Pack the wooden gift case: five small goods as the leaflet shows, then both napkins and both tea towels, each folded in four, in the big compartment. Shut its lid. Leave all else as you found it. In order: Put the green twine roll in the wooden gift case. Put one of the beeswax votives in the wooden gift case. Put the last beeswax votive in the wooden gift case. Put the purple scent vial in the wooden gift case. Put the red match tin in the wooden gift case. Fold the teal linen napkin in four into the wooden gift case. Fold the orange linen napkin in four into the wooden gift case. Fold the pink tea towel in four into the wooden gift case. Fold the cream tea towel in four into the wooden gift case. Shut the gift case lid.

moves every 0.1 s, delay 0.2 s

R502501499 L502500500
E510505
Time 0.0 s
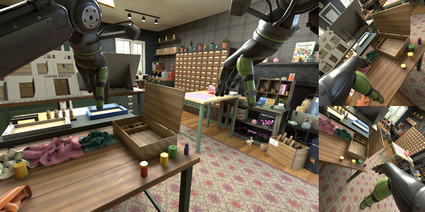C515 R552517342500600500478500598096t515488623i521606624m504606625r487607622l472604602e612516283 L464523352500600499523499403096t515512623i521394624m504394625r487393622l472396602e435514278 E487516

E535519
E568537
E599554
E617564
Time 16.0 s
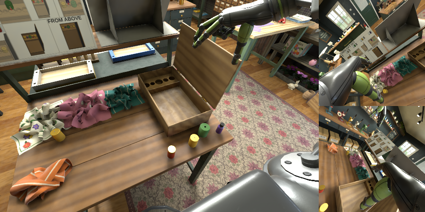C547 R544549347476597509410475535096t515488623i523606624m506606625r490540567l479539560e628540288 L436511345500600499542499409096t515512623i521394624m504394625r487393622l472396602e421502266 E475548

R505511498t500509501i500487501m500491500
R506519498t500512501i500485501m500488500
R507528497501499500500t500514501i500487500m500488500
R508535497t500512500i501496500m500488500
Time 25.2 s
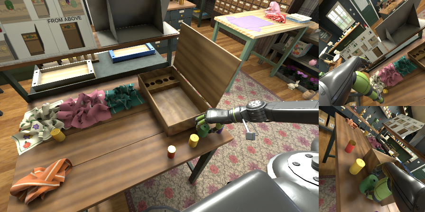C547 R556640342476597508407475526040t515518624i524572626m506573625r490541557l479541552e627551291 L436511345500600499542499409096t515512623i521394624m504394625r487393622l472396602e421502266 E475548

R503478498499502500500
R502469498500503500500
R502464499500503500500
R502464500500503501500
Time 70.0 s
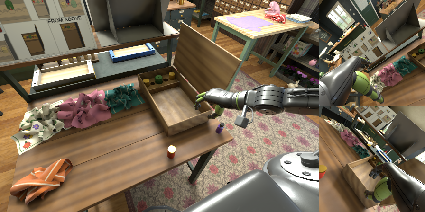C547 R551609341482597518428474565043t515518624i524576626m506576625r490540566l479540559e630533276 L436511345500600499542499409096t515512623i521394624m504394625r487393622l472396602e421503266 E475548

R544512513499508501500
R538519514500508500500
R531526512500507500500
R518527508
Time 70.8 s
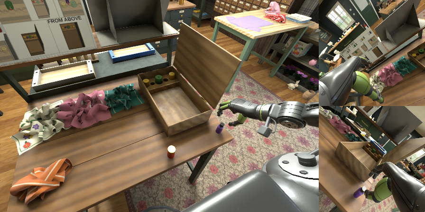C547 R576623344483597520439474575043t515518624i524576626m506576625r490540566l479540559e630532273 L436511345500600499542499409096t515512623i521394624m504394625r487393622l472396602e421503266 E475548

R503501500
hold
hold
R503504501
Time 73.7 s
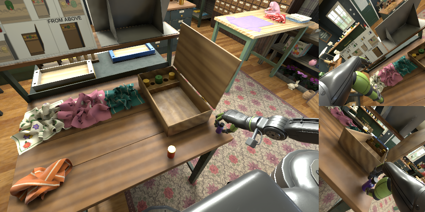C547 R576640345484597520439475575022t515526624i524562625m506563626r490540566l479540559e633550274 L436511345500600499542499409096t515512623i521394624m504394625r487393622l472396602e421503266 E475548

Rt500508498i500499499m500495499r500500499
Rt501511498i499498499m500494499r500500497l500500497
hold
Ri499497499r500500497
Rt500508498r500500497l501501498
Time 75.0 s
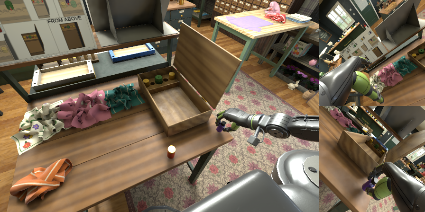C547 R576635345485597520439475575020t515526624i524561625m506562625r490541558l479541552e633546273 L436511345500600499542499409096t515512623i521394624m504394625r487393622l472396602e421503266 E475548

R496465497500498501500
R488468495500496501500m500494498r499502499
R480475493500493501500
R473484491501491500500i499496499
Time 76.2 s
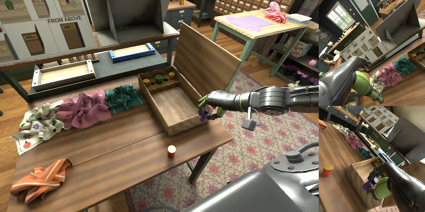C547 R548609341479596516425473561020t515527624i524561625m506562625r490543556l478542551e628529280 L436511345500600499542499409096t515512623i521394624m504394625r487393622l472396602e421503266 E475548

R474499527500512501500
R475500526501512500500
R476500527501510500500
R477501528500509500500
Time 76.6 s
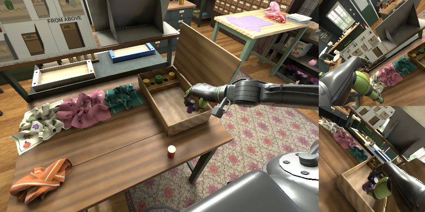C547 R536608352482597519436474572020t515527624i524561625m506562625r490543556l478542551e627547292 L436511345500600499542499409096t515512623i521394624m504394625r487393622l472396602e421503266 E475548

R479501530500507500500
R481501531501505500500
R483501532501503500500
R485501533500503500500
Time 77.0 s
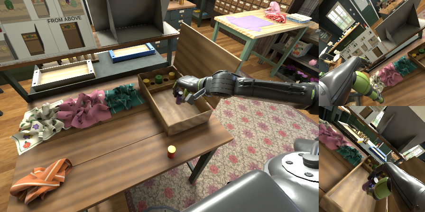C547 R525608364485597521446474580020t515527624i524561625m506562625r490543556l478542551e619560305 L436511345500600499542499409096t515512623i521394624m504394625r487393622l472396602e421502266 E475548

R485501534
R484501534501502501500
R484501533501503501500
R485501533500503500500e467507523
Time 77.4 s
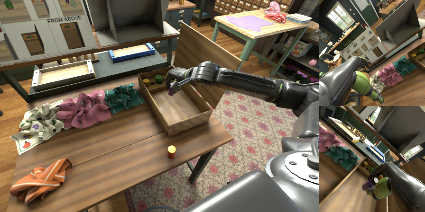C547 R518609379486597521449474582020t515527624i524561625m506562625r490543556l478542551e609568315 L437511345500600499542499409096t515512623i521394624m504394625r487393622l472396602e421502266 E475548

R485501533501503500500
R485500533501503500500
R484501533501503500500
R484501534501503500500
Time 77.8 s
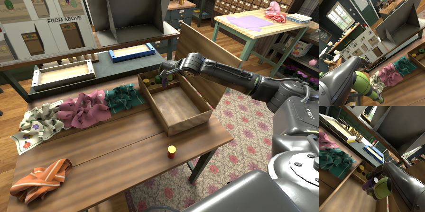C547 R510609393486597522453474584020t515527624i524561625m506562625r490543556l478542551e597572323 L437511345500600499542499409096t515512623i521394624m504394625r487393622l472396602e421502265 E475548

R485501533501503500500
R485500533500503500500
R485504532500503501500
R485510531501503501500
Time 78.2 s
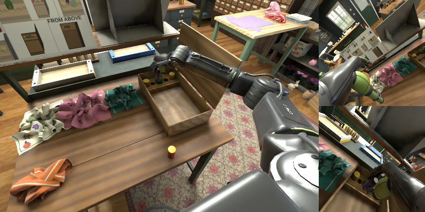C547 R503609408488597523457474586020t515527624i524561625m506562625r490543556l478542551e583574329 L437511345500600499542499409096t515512623i521394624m504394625r487393622l472396602e421502265 E475548

R489519526
R494529516501501500500
R498532508e479506501
R500528504
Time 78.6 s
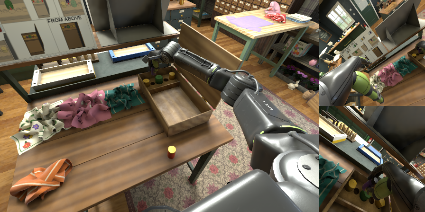C547 R497613421488597523460474588020t515527624i524561625m506562625r490543556l478542551e568575333 L437511345500600499542499409096t515512623i521394624m504394625r487393622l472396602e421502265 E475548

R501516502m500493497
R502508500
R502502500
hold
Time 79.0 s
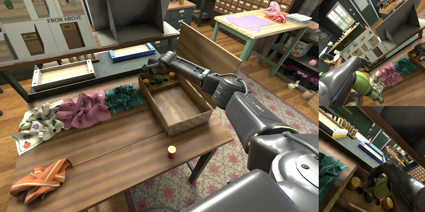C548 R495624423489597523460474588020t515527624i524561625m506562625r490543556l478542551e563577333 L437511345500600499542499409096t515512623i521394624m504394625r487393622l472396602e421502265 E475548

hold
R501502500
R501504500
R501506500
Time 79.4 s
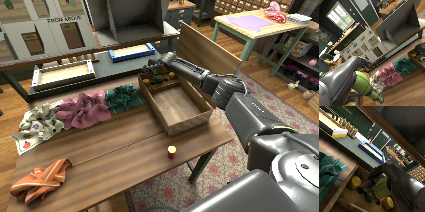C547 R496624423488596524460474588020t515527624i524560625m506562625r490543556l478542551e563578333 L437511345500600499542499409096t515512623i521394624m504394625r487393622l472396602e421502265 E475548

R501506500
R501506500500501499500
R501506500
R501507500
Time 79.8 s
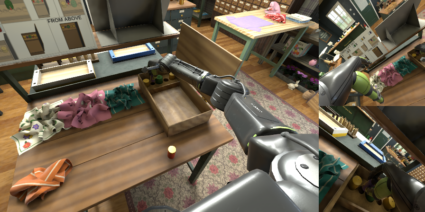C547 R495626424489596524460474588020t515527624i524560625m506562625r490543556l478542551e562578333 L437511345500600499542499409096t515512623i521394624m504394625r487393622l472396602e421502265 E475548

R501507500
R501507500
R501506500
R501506500
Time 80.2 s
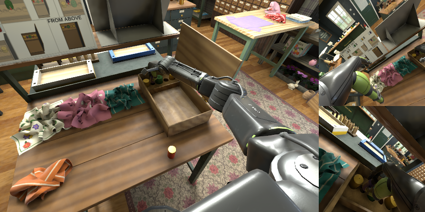C547 R495629424490597524461474588020t515527624i524560625m506562625r490543556l478542551e560579333 L437511345500600499542499409096t515512623i521394624m504394625r487393622l472396602e421502265 E475548

R502506500
R502506499
R501506499
R501506500
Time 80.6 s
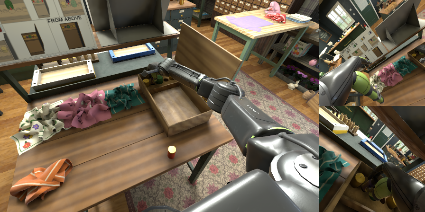C547 R495632424490597524461474588020t515527624i524560625m506562625r490543556l478542551e559580332 L437511345500600499542499409096t515512623i521394624m504394625r487393622l472396602e421502265 E475548

R501506500
R501506500
R501507499
R501507499
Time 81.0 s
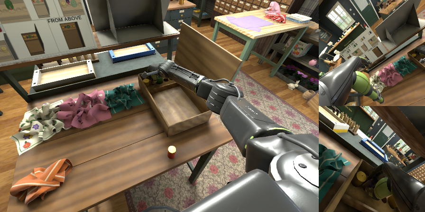C547 R495634424490597524461474588020t515527624i524560625m506562625r490543556l478542551e558581332 L437511345500600499542499409096t515512623i521394624m504394625r487393622l472396602e421502265 E475548

R502506500
R502504500
hold
R501500500
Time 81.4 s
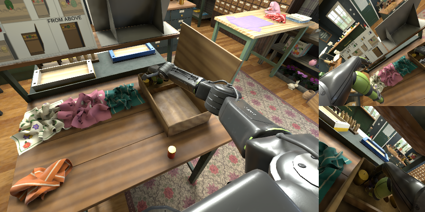C547 R495636424490597524461474588020t515527624i524560625m506562625r490543556l478542551e557582332 L437511345500600499542499409096t515512623i521394624m504394625r487393622l472396602e421502265 E475548

hold
Rt499509498i499498499m500494498
Rt500503499i500499499m500498499
Rt500499500i500501500m500501500
Rt500497500i500503500m500503500
Rt500496500i500505500m500505500
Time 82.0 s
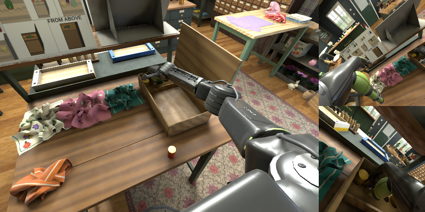C547 R495636424490597524461474588020t515526624i523561625m506562625r490543556l478542551e557582332 L437511345500600499542499409096t515512623i521394624m504394625r487393622l472396602e421502265 E475548

Rt500494500i500510500m500509500r500499502l500499503
Rt500497500i500508501m500507500r500498506
Rr500499504l501498506
Rt500501500i500502500r501497504
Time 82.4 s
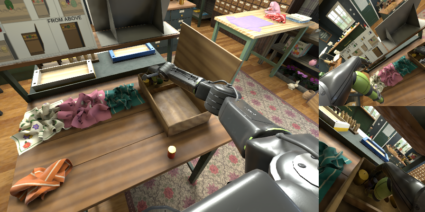C547 R495636424490597524461474588031t515522624i524567625m506568625r490543556l478541552e557582332 L437511345500600499542499409096t515512623i521394624m504394625r487393622l472396602e421502265 E475548

Ri500501500r501498504l500500503
Rl500500502
Rr500500502l500500502
Rr499501502
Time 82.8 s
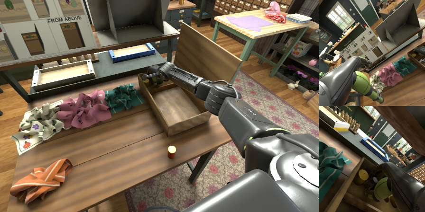C547 R495636424490597524461474588036t515521624i524572625m506572625r490539563l479539557e557582332 L437511345500600499542499409096t515512623i521394624m504394625r487393622l472396602e421502265 E475548

R501500499t500495500i500505500m500505500
R501492499
R502482499
R503469499
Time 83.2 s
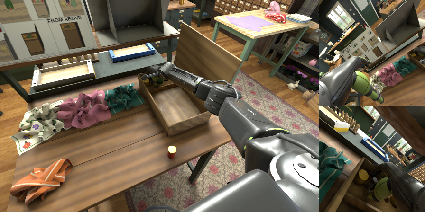C547 R495636423490597524461474588041t515519624i524575625m506575625r490540566l478540559e557582332 L437511345500600499542499409096t515512623i521394624m504394625r487393622l472396602e421502265 E475548

R502461497
R504459490500498500500
R505463480500495500500e523485502
R508475469500492500500e531489498
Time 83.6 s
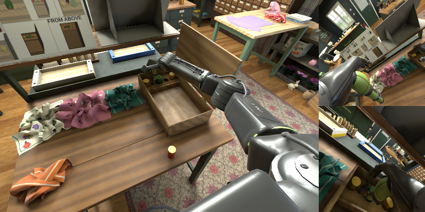C548 R495622423489596524460474588046t515516624i524577625m506577625r490540566l478540559e562578333 L437511345500600499542499409096t515512623i521394624m504394625r487393622l472396602e421502265 E475548

R509489460500489499500
R510498455500487499500
R510500455500486500500
R510501454500486500500
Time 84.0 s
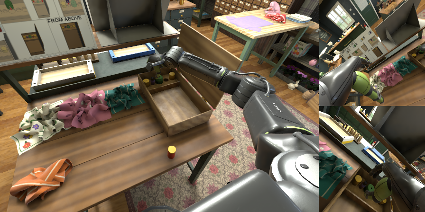C547 R498612409488596524449473582046t515516624i524577625m506577625r490540566l478540559e577575331 L437511345500600499542499409096t515512623i521394624m504394625r487393622l472396602e421502265 E475548

R510501454500487500500
R510501454500487499500
R510501454500487499500
R510501454500487499500e522488489
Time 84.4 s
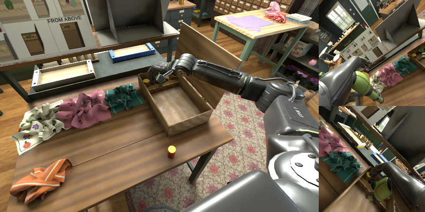C547 R502611389484596522434473570046t515516624i524577625m506577625r490540566l478540559e593574325 L437511345500600499542499409096t515512623i521394624m504394625r487393622l472396602e421502265 E475548

R511501454500487500500e521488488
R510500454499487500500
R510501455499487499500
R510502456500486499500
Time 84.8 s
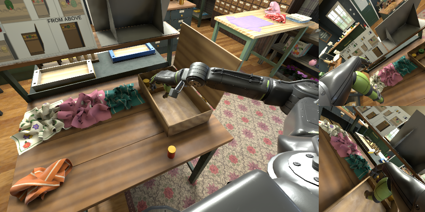C547 R505611370481596520422473557046t515516624i524577625m506577625r490540566l478540559e605569318 L437511345500600499542499409096t515512623i521394624m504394625r487393622l472396602e421502266 E475548

R510503456500485500500
R510504460500484500500
R510505464499483500500
R510506467499483500500
